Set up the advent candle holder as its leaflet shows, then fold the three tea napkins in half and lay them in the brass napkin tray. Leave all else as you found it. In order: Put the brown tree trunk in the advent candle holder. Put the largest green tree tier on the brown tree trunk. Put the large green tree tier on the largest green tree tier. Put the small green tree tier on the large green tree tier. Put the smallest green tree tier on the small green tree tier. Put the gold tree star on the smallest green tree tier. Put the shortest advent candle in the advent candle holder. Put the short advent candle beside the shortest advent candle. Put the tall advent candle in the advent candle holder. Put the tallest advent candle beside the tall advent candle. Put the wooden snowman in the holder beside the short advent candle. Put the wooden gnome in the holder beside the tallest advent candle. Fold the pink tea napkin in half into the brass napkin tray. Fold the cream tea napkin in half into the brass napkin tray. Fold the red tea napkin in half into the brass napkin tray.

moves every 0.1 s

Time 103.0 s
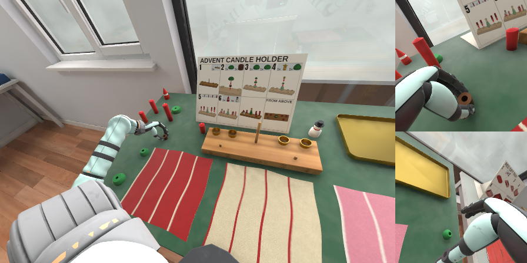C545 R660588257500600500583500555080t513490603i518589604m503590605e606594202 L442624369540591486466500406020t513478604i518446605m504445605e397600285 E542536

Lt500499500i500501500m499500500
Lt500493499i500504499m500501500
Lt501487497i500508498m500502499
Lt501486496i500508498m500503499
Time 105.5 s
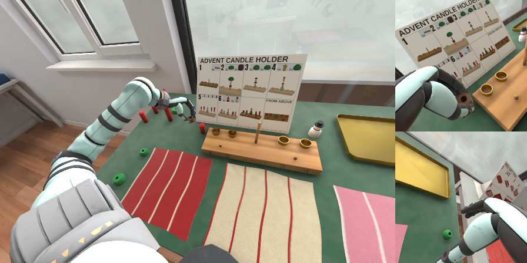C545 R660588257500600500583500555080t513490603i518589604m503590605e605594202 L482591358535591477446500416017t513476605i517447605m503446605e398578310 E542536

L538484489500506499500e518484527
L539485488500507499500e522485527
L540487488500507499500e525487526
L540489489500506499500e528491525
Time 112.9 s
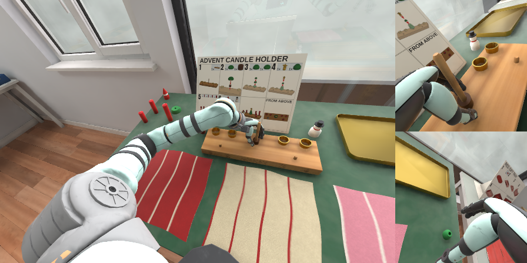C545 R659588256500600500583500555080t513490603i518589604m503590605e605594202 L541616343525592469424499435040t512487604i518434606m503434605e441592328 E542536

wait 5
Lm500499500
hold
hold
L497494503
L494488506m501499500
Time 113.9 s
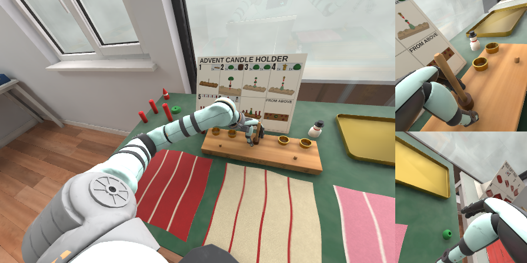C545 R659588256500600500583500555080t513490603i518589604m503590605e605594202 L541616343525592469424499435043t512488604i518433606m503432605e440591329 E542536

L490481509
L486476513t500502500i500498500m500499500
L481472517501497501500
L477470520502493502500t500503500i500497500m499498500
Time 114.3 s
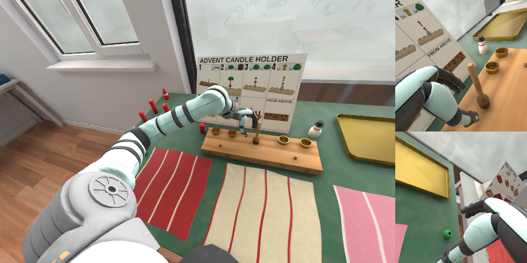C545 R659588256500600500583500555080t513490603i518589604m503590605e605594202 L535606349525592470425499434046t512490604i518432606m504431605e436584332 E542536

L473471521502489502500t500504500i500497500m500497500
L470473521503487502500t500503500e482480501
L468475522503486503500t501505500i500496500m500496500
L468478522503485503500t501502500i500498500m500498500
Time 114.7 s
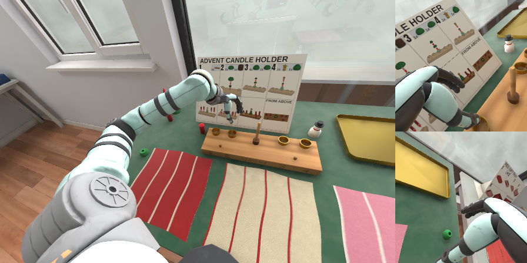C545 R659588256500600500583500555080t513490603i518589604m503590605e605594202 L522594360527594479439499421052t512493604i518428606m503428605e427574332 E542536

L470482520502486503500t500504500i500496500m500496500
L472487518502486503500t500502500
L476490515501485504500t500504500i500496500m500496500
L479493513500484504500i500498500m500498500
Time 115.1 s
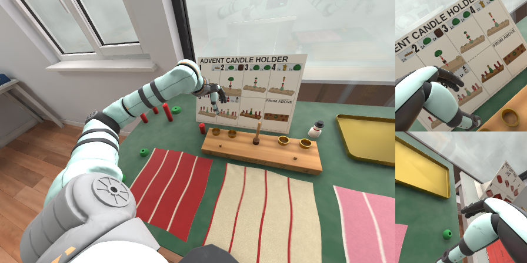C545 R659588256500600500583500555080t513490603i518589604m503590605e605594202 L510589369526596487459499409059t513496604i518424606m503424605e419564331 E542536

L480494512501484504500t500503500i500498500m500498500
L479496512501485505500t500503500i500498500m500498500
L478496513500485505500m500498500
L478497513500484504500t500502500i500497500m500497500e498493500
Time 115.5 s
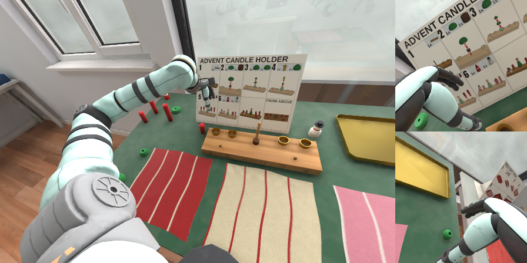C545 R659588256500600500583500555080t513490603i518589604m503590605e605594202 L501587375522597493482497402065t513500604i518422606m503422605e417558331 E542536

L478498513500484504500i500498500e501495501
L478498513500484505500t500502500i500498500m500498500
L477497513500484505500
L477497513501485504500t500502500i500498500m500498500
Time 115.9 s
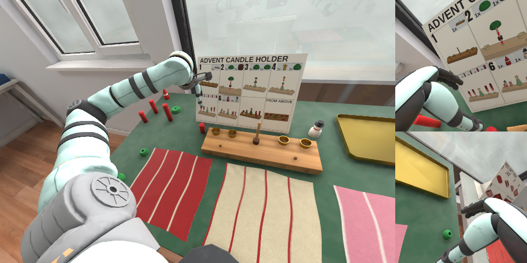C545 R659588256500600500583500555080t513490603i518589604m503590605e605594202 L491587382517599498507496400070t513502604i518419606m503420605e416553330 E542536

L478498514501485504500
L478499514500484504500t500502500i500498500m500498500
L479499514500484504500t500501500
L480500515500484505500t500502500i500499500m500498500
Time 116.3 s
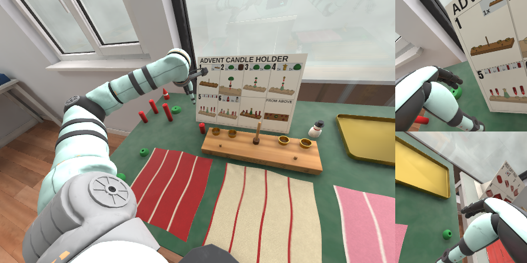C545 R659588256500600500583500555080t513490603i518589604m503590605e605594202 L481587389512599501531498405074t513504604i518417606m503418605e416551331 E542536

L479500516500485505500t500501500
L478501519500485504500
L474502524500485503500
L471504529500485502500
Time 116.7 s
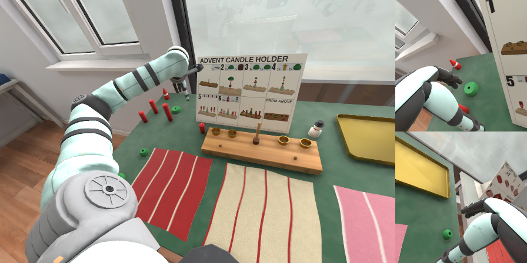C545 R659588256500600500583500555080t513490603i518589604m503590605e605594202 L471588398505600502552499415076t512505604i518417606m503416605e420552333 E542536

L470506531499485502500
L471507532499486503500
L473507534500486503500
L474510532500486502500
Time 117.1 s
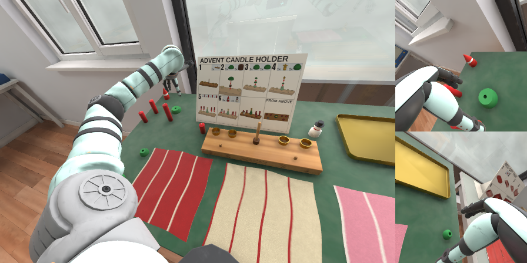C545 R659588256500600500583500555080t513490603i518589604m503590605e605594202 L458592413502600500570499429076t512505604i518417606m503416605e428556336 E542536

L480520524500489502500
L486529516500493502500
L493531508501497501500
L498528501
